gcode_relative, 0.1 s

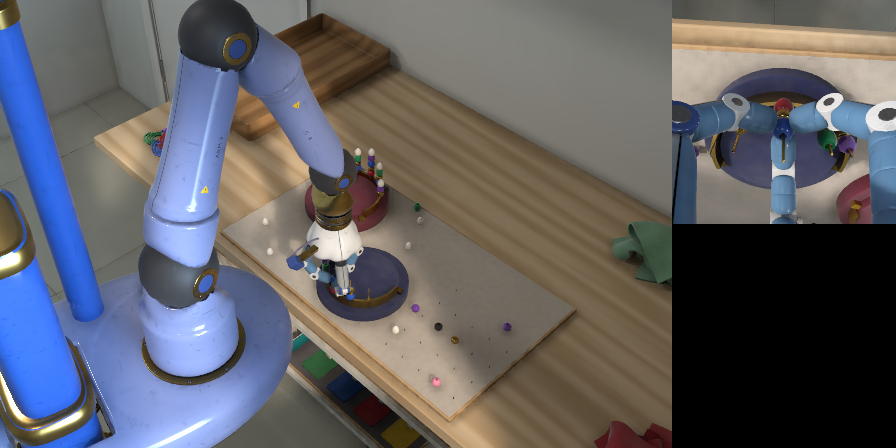R 334 39 71, 0 0 -100, 24 97 0, 11, tips 0 -14 132, 12 6 132, -11 6 132. Base. Camera -158 -833 1141, 36 64 -68, 86 -50 -1

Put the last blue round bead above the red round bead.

G91 G1 X0.0 Y0.0 Z0.0 A0.0 B0.0 C0.0 S0.0
M100 (thumb) 0.0 -2.3 1.4
M100 (index) 3.0 1.0 1.0
M100 (middle) -3.0 2.0 1.0
